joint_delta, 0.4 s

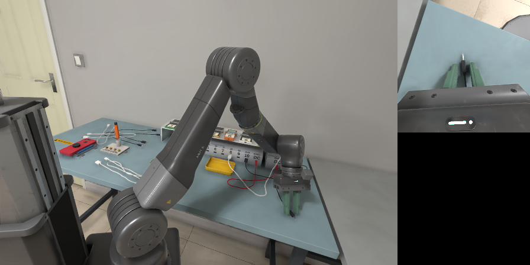R joints -26 43 86 -23 64 129, 556 91 15, -1 -39 -92, -100 1 0, 24. Torso joints 339. Base. Camera 144 -355 505, 15 91 -40, 99 -14 5

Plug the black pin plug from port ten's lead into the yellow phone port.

R499501499500502500476 B500500500
